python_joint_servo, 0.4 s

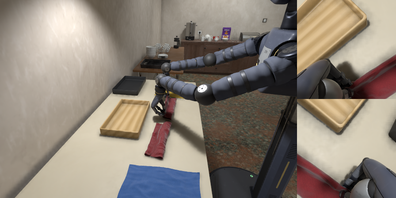R joints 61 20 -64 49 59 -78 17, 623 -201 841, -52 -7 -85, 84 11 -53, 0, tips 14 34 123, 20 45 124, 4 44 124, -13 47 122, -27 49 110. L joints 59 5 -63 52 48 -84 48, 591 33 844, -53 -7 -85, -84 -11 53, 0, tips 15 -38 125, 22 -49 125, 3 -46 125, -13 -47 122, -28 -49 110. Torso joints 753. Base. Camera 375 970 1409, 29 -85 -44, -95 -32 -1
right.servo_j([1.072, 0.356, -1.122, 0.847, 1.031, -1.359, 0.291])
right.gripper.move(0.000)
right.move_thumb(0.014, 0.034, 0.123)
right.move_index(0.020, 0.045, 0.124)
right.move_middle(0.004, 0.044, 0.124)
right.move_ring(-0.013, 0.047, 0.122)
right.move_little(-0.027, 0.049, 0.110)
left.servo_j([1.030, 0.093, -1.102, 0.910, 0.844, -1.469, 0.839])
left.gripper.move(0.000)
left.move_thumb(0.015, -0.038, 0.125)
left.move_index(0.022, -0.049, 0.125)
left.move_middle(0.003, -0.046, 0.125)
left.move_ring(-0.013, -0.047, 0.122)
left.move_little(-0.028, -0.049, 0.110)
torso.move(0.753)
base.move(0.000, 0.000, 0.000)

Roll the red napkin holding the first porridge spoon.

right.servo_j([1.070, 0.333, -1.124, 0.799, 1.022, -1.327, 0.272])
right.move_thumb(0.017, 0.056, 0.114)
right.move_index(0.019, 0.032, 0.118)
right.move_middle(0.005, 0.039, 0.121)
left.servo_j([1.030, 0.073, -1.106, 0.852, 0.832, -1.428, 0.817])
left.move_thumb(0.018, -0.070, 0.111)
left.move_index(0.019, -0.032, 0.117)
left.move_middle(0.005, -0.040, 0.121)
left.move_ring(-0.013, -0.048, 0.122)
